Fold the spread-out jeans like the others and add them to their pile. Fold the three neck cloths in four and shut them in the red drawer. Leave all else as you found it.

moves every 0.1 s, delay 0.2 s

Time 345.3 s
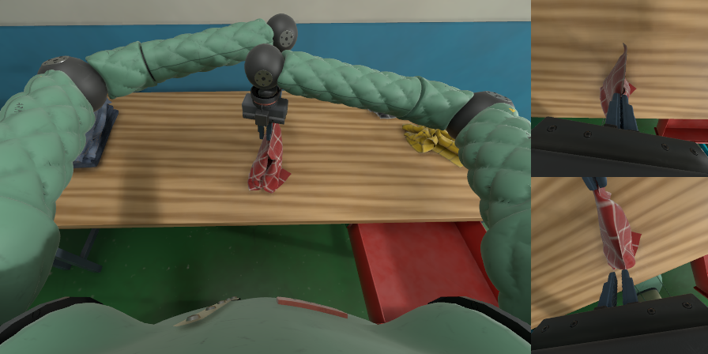C555 R499620369500600504597500477010e620585347 L507621401497599485597500477002e393571358 E500554

R509489497500496504522 L497488499501501498500
R522479494500492507500 L494478498501502497500
R529477493501489510505 L493471498501502496500
R530483494502488510500 L493469498501502495500
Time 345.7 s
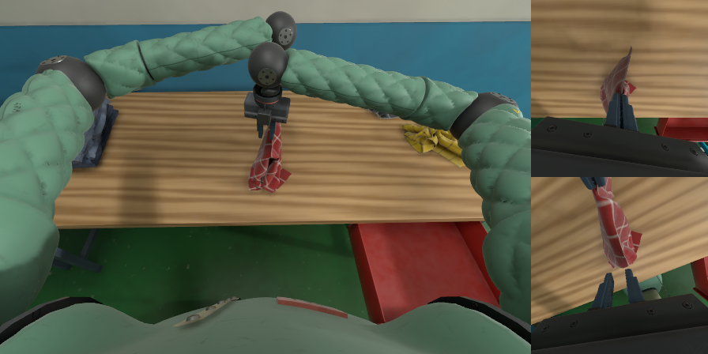C555 R501618368497600503598503480032e624584345 L506619401498599485597499476002e392570357 E500554

R527491498504487510500 L491469499501502496500e492491498
R523496501505486510500 L491471499501502496500e492489498
R520499503506486510500 L491473498501502496500
R518499504507486510500 L491473498501502496500
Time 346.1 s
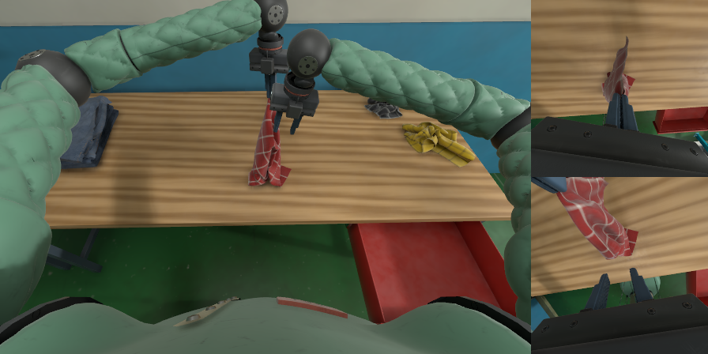C555 R513611367481598505598519499037e642583334 L503606401504599487596493473002e386566356 E500554

R518499504507486510503 L492472497501503496500
R518498504507486510500 L492473497501503496500
R517499505507486510504 L492473497501502496500
R516499505507486511500 L491473496501502496500
